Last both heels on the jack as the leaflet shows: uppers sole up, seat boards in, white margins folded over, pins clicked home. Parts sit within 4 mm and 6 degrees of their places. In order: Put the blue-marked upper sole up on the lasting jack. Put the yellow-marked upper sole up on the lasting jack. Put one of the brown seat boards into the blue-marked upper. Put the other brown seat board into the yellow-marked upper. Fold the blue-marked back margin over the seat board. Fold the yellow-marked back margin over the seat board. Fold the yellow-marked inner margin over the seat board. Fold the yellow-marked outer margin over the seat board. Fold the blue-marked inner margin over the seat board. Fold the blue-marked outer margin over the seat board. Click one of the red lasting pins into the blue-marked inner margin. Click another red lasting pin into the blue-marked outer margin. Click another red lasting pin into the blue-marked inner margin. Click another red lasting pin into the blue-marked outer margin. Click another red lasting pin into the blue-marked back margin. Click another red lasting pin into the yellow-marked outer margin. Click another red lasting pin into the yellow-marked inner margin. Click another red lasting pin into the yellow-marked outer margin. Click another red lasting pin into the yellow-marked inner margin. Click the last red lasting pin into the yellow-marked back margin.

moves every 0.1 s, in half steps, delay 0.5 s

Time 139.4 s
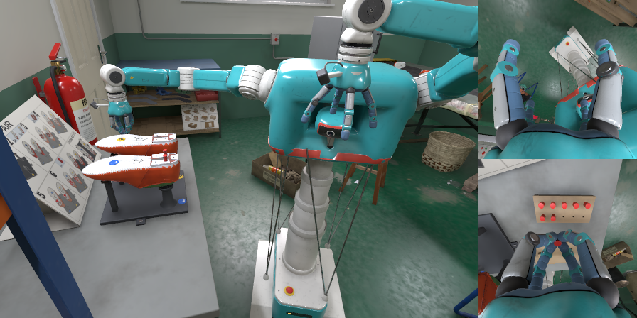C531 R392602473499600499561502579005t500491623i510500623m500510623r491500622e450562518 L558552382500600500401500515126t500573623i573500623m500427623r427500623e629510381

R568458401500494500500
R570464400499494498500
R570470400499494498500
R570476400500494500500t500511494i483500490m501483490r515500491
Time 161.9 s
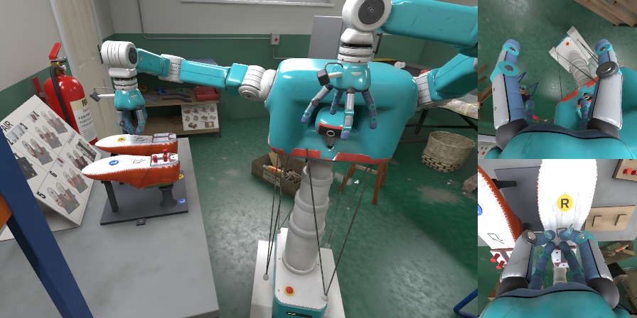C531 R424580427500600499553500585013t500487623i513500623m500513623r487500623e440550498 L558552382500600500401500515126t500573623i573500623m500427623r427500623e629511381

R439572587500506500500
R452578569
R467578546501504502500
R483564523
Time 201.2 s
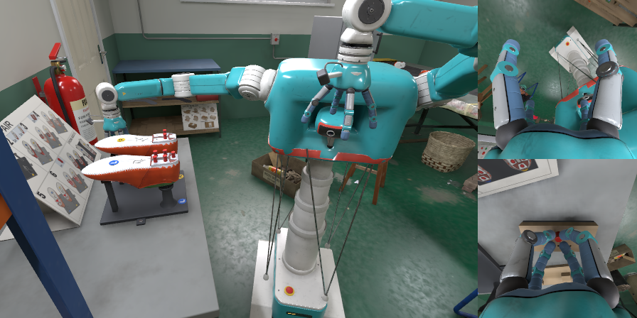C531 R381621477500600499562501578014t500486623i513500623m500514623r487500623e447567511 L558552382500600500401500515126t500573623i573500623m500427623r427500623e629510381

Rt500511493i482500489m500484490r517500490
R501496502t500515489i476500483m500477484r523500484
R501476502i478500485m500479486
R500452500t500514491
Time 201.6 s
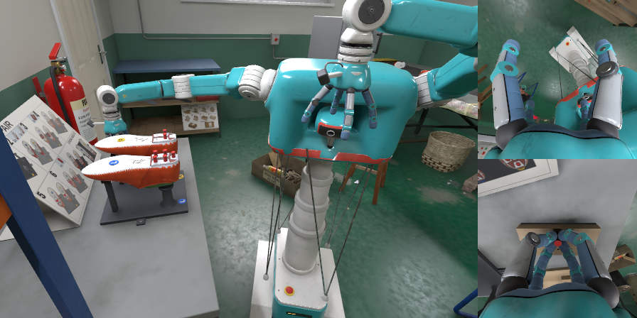C531 R381623477500600499562501578008t500490624i511500624m500512624r489500624e447568511 L558552382500600500401499515126t500573623i573500623m500427623r427500623e629510381

R505436496
R515430488
R535422470500496500500e509480516
R557420451500494500500
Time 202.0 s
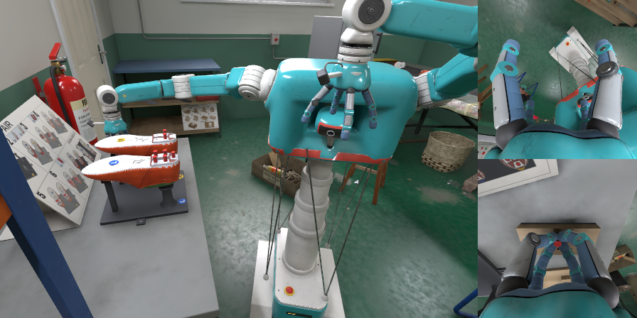C531 R381623478500600499562501578005t500492623i509500623m500510622r491500623e447568511 L558552382500600500401500515126t500573623i573500623m500427623r427500623e629510381

R571424439502494499500
R579430433502494499500
R582434428500492500500
R584438427500492500500
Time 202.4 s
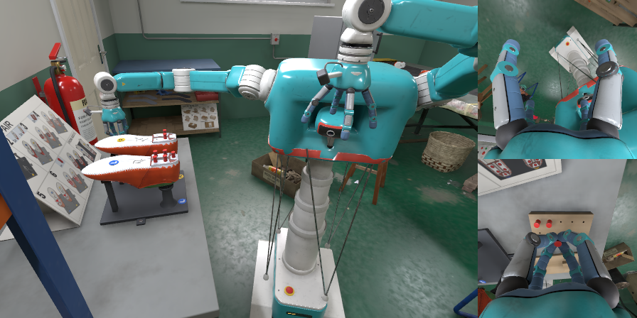C531 R383609475500600499562501578005t500492622i509500623m500510622r491500623e447562513 L558552382500600500401500515126t500573623i573500623m500427623r427500623e629510381

R586444427500492500500
R587446424500490500500
R587450423499492498500
R589454422499492498500
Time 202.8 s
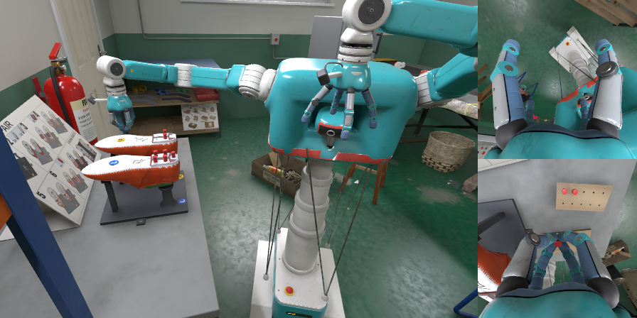C531 R400594462500600500558500582005t500492622i509500623m500510622r491500623e448558515 L558552382500600500401500515126t500573623i573500623m500427623r427500623e629510381

R582462430499494498500
R571474439499494498500
R550490455
R532504473
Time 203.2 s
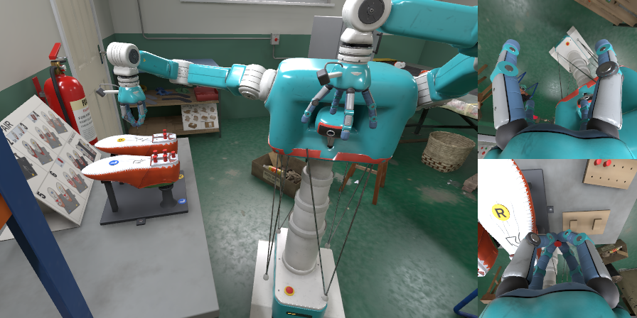C531 R419582446500600500552500586005t500492622i509500623m500510622r491500623e445555511 L558552382500600500401500515126t500573623i573500623m500427623r427500623e629510381

R515518488
R506524498498498501500
R501516502
hold
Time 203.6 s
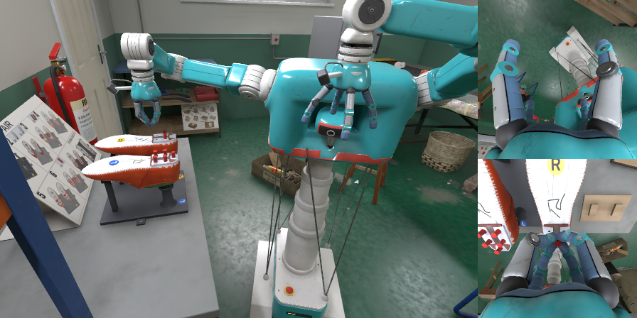C531 R436575431500600501548499588005t500492622i509500623m500510622r491500623e441549501 L558552382500600500401500515126t500573623i573500623m500427623r427500623e629510381

hold
hold
hold
hold
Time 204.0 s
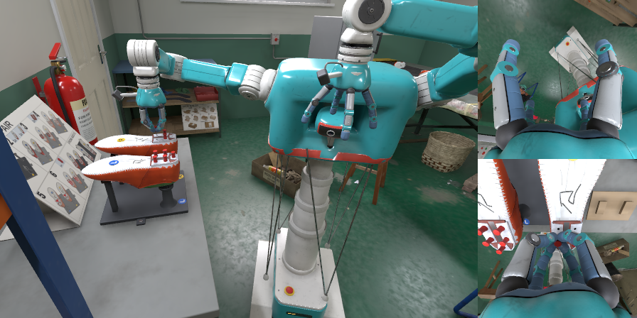C531 R439580429500600500547500588005t500492622i509500623m500510622r491500623e441548499 L558552382500600500401500515126t500573623i573500623m500427623r427500623e629510381

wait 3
R501500502
R501506502e503492503
R500508500i478501485r521501485e502496506
R500508500e501500502
R500508500
R501508502i478501485r521501486
R501504502
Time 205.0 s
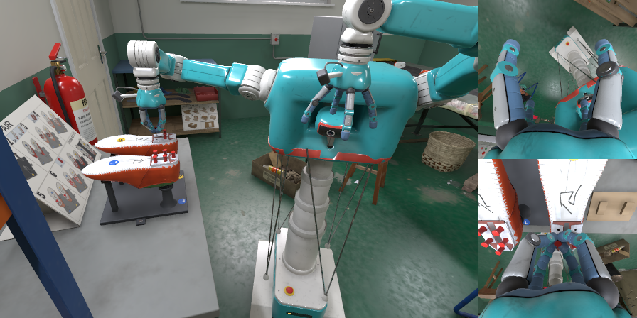C531 R439580429500600500547500588005t500492622i509500623m500510622r491500623e441548500 L558552382500600500401500515126t500573623i573500623m500427623r427500623e629510381

R501504502
R500504500
R500504500
R500504500
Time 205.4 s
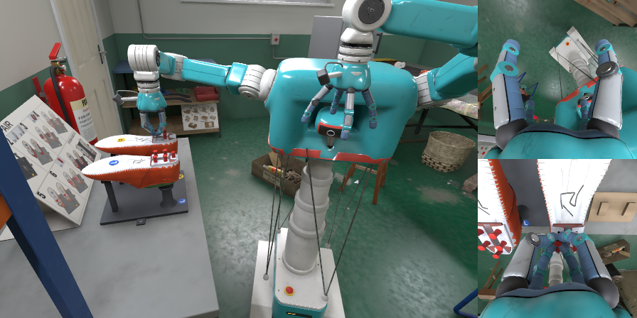C531 R439582429500600500547500588005t500492622i509500623m500510622r491500622e441547500 L558552382500600500401500515126t500573623i573500623m500427623r427500623e629510381

R501504502
R501504502
Ri478501485r521501486
Ri478501485r521501486
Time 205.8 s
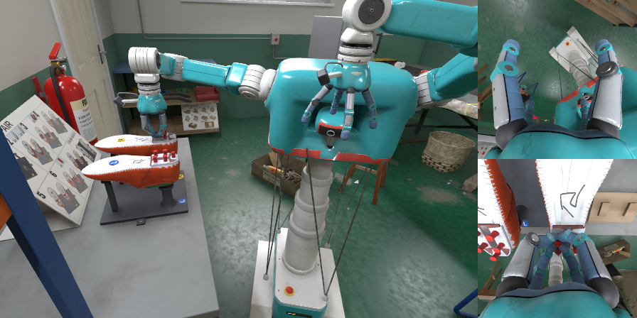C531 R439584429500600500547500588005t500492622i509500623m500510622r491500622e441548501 L558552382500600500401500515126t500573623i573500623m500427623r427500623e629510381

Ri478501485r521501486
Ri478501485r521501486
Ri478501485r521501486
R501502502i478501485r521501486
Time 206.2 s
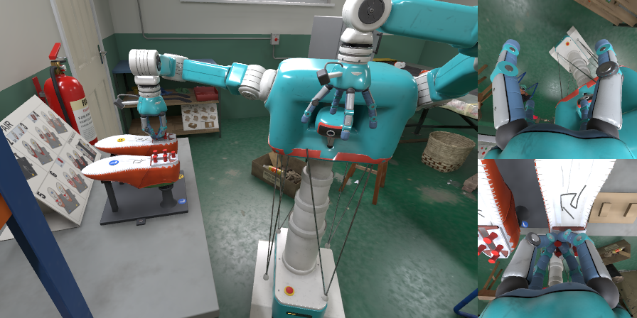C531 R439585429500600500547500588005t500492622i509500623m500510622r491500622e441548501 L558552382500600500401500515126t500573623i573500623m500427623r427500623e629510381

R501506502i478501485r521501486
R500508500i478501485r521501486
R500508500i478501485r521501486
R501510502i478502485r521502486
R499512504i479502485r521502486
Ri479502486r521502487
Ri479502486r521502486
